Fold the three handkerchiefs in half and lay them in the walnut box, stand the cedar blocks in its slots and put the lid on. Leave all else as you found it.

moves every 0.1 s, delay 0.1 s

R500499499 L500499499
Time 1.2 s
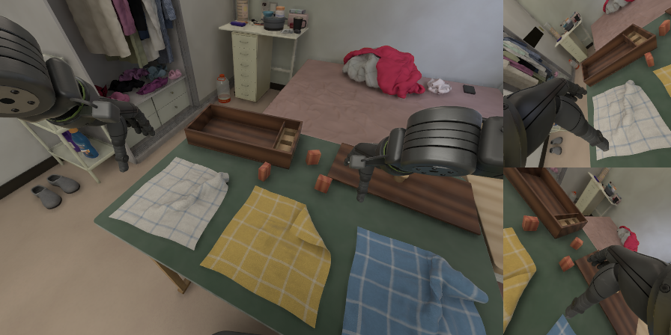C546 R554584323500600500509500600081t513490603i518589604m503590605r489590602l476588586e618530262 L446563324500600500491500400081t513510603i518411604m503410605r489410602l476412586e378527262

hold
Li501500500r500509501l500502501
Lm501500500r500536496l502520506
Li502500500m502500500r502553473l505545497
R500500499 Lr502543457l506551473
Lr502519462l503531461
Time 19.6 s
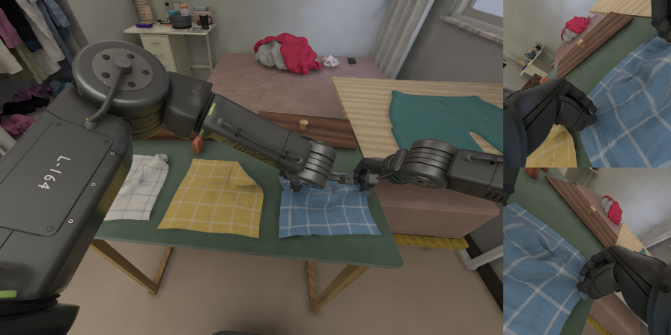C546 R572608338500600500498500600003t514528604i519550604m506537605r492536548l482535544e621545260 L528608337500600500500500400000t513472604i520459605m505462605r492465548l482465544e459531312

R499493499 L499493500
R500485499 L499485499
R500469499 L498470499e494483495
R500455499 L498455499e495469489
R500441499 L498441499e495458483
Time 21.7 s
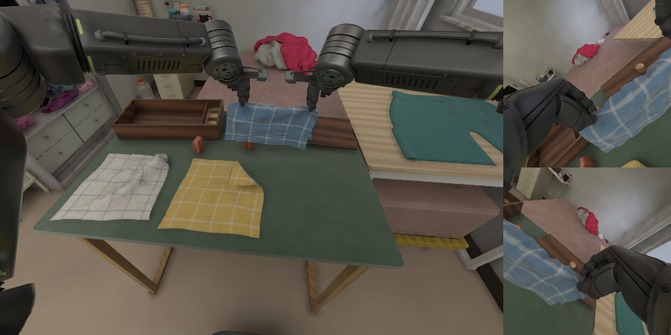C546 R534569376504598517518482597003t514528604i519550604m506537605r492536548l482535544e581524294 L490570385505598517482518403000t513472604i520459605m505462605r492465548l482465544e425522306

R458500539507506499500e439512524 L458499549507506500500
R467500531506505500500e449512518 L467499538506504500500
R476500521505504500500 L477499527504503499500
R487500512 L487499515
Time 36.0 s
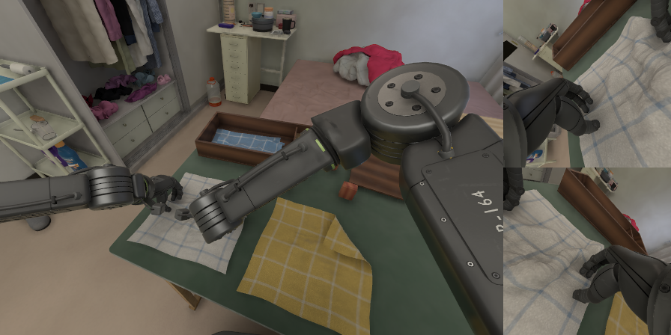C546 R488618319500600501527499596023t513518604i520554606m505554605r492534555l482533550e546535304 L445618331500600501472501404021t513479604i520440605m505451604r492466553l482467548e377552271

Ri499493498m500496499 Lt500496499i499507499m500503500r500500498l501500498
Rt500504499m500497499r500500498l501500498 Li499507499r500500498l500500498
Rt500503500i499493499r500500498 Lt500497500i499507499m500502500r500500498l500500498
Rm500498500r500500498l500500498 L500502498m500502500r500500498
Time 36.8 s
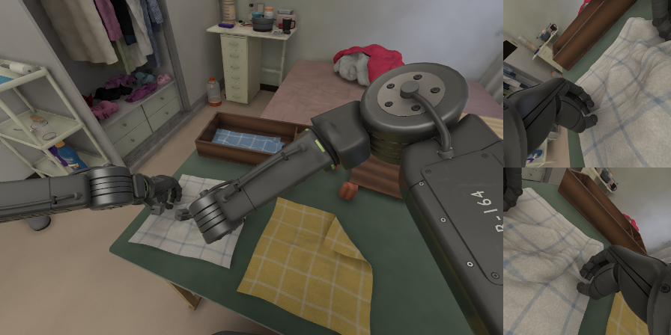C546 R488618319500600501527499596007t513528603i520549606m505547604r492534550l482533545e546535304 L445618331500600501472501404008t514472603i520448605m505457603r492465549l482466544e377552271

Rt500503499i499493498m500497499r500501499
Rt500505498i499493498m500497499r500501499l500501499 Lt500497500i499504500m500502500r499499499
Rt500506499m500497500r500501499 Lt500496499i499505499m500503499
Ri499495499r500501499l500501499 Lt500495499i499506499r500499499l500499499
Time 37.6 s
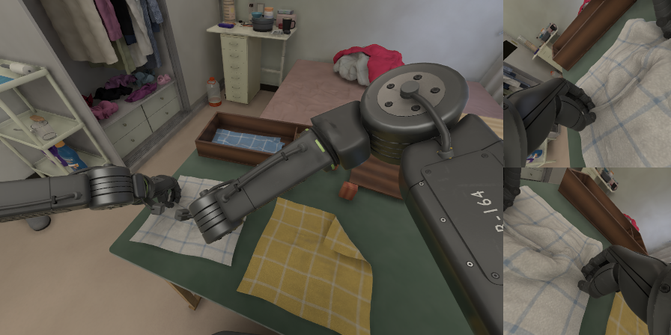C546 R488618319500600501527499596000t513531603i520543605m505543604r492536548l482535543e546535304 L445618331500600501472501404000t514468603i519452605m505459604r492464547l482465543e377552271

R500502498 L500501498i500505499
Rm499496499 Lm500505498
Lt500494498i500504499
hold
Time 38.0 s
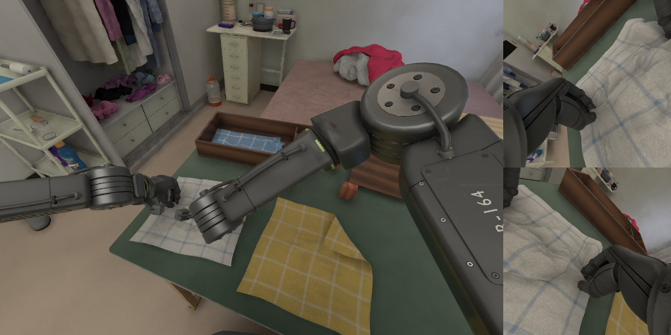C546 R488618319500600501527500596000t513530603i520542605m505543604r492536548l482535543e546535304 L445618331500600500472500404000t514468603i519456604m506459604r492464547l482465543e377552271

Ri498494498m500496498 Li499503499
Rt501509498 Lt500493498m499506498
hold
Rm500496498
Ri499493497m500495498
Rt501509497 Li500503499
R501500499 L501499498
R501495499t501510497 L501495498
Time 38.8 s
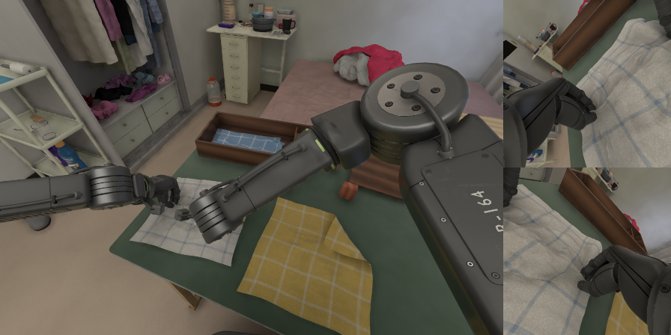C546 R488618319500600500527500596000t513530604i520542605m506543605r492536548l482535543e546535304 L445618331500600500472500404000t514469603i519457604m506460605r492464547l482465543e377552271

R500488499 L501488498m498506497
R500479498 L501478499t500492497
R501474498e503480494 L501473499m499506497
R501475498 L501474499
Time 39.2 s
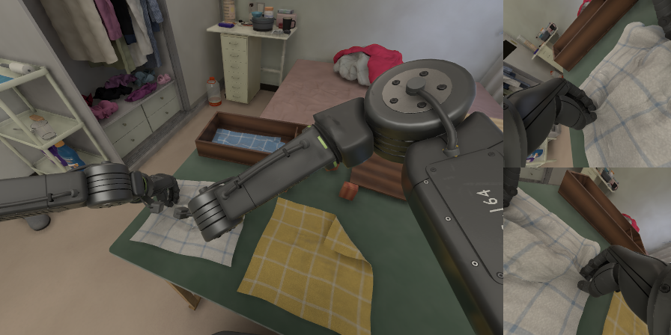C546 R488614319500600500527500596000t513530604i521541605m506543605r492536548l482535543e548532303 L446614331500600500472500404000t514468603i520457604m504461605r492464547l482465543e377551269

R501481499 L501481499
L500488499
R501494500
hold
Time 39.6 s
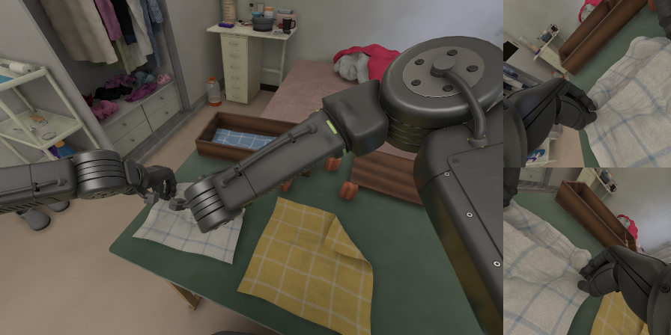C546 R488608319500600500527500596000t513530604i521541605m506543605r492536548l482535543e548528302 L446608331500600500472500404000t514469603i520457604m505461605r492464547l482465543e376550268

L501499499
hold
hold
R501493499 L501493499
R501484499e502489496 L501484499
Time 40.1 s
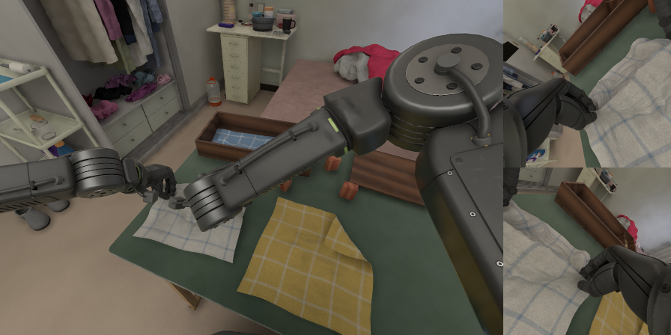C546 R488608319500600500527500596000t513530604i521541605m506543605r492536548l482535543e548528302 L446608331500600500472500404000t514469603i520457604m505461605r492464547l482465543e376550268

R501467499e505475490 L500467499
R501451499e503455479 L500451499
R502437498e502439467 L500437499
R503429499e500431456 L500428501
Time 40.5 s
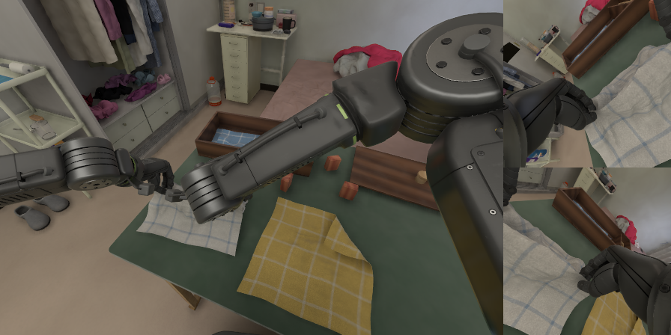C546 R488598319500600500527500596000t513530604i521541605m506543605r492536548l482535543e550516297 L445598331500600500472500404000t514469603i520457604m505461605r492464547l482465543e376547266

R506426506501501499500e502433451 L503426508501500500500
R510430517e504443452 L508430518502500499500
R517445535503500499500e509464467 L516445534504499499500
R523462550505500499500e514486487 L524463549505499498500
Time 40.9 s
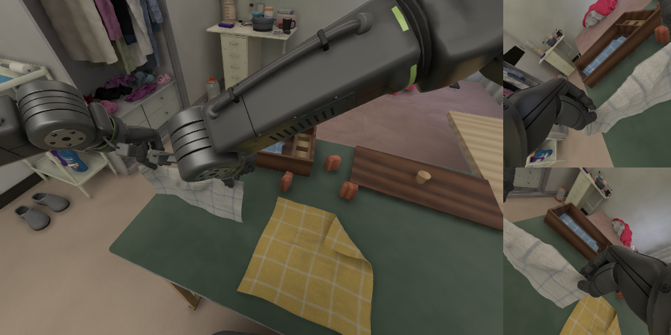C546 R490577322501600501528499596000t513530604i521541605m506543605r492536548l482535543e551498283 L446577334500600501472501404000t514469603i520457604m505461605r492464547l482465543e378540270

R528479562507499499500e518506506 L529480561506499498500
R531490568508500498500e518516515 L532491567507499498500
R532497570508499498500e515520518 L532497569508499498500
R533499570508499498500e516526521 L532499569509499498500
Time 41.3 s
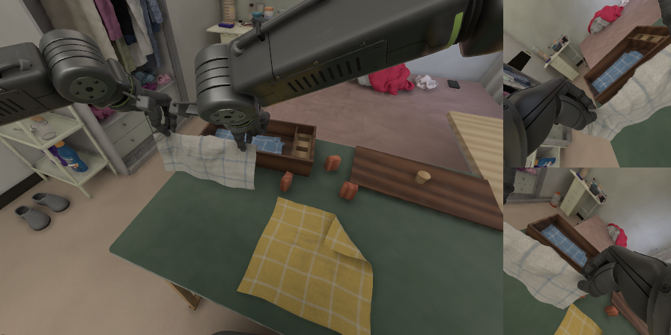C546 R498570340502600507527493596000t513530604i521541605m506543605r492536548l482535543e556500285 L454570352502600506473506404000t514469603i520457604m505461605r492464547l482465543e388533284

R533500570508499498500e516530524 L532500569509500498500
R533501570508500498500e517537526 L532501570509500498500
R534502571508500497500e513539526 L532501570508500498500
R534502571509500498500e510542526 L532501570509499498500
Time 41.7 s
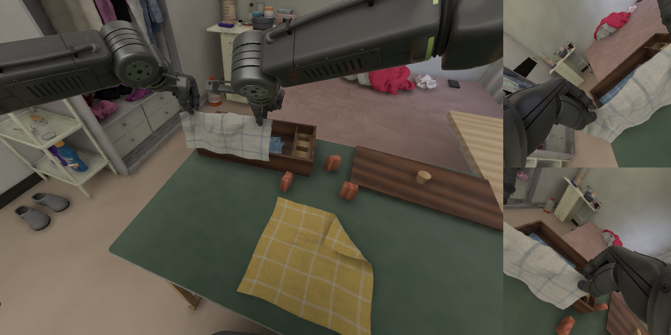C546 R507569362504599514526486596000t513530604i521541605m506544605r492536548l482535543e561510292 L464569374504599514473514405000t514469603i520457604m505461605r492464547l482465543e401531297

R533503571509500498500e505544525 L531502570509499498500
R532506569509500498500 L531506569509499498500
R530515566509500497500 L528514566509499498500
R526524562509500497500 L525524562510499498500
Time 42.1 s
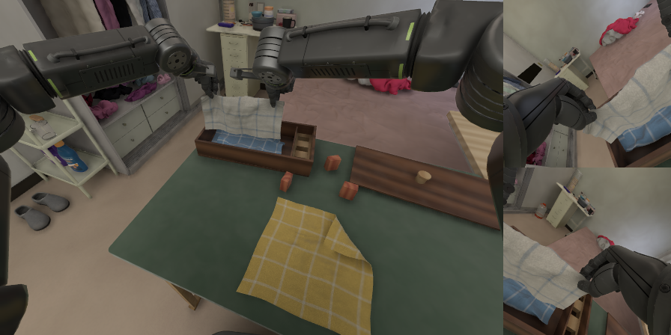C546 R517570384506597522525478594000t513530604i521541605m506544605r492536548l482535543e561522299 L473570395506598521474522406000t514469603i520457604m505461605r492464547l482465543e417534308

R520535555509500498500e482553520 L519535555509499498500
R515542546508500498500 L514543546508500499500
R508546527503500499500 L508546527503500500500
R503547507498500501500 L502547508499500501500
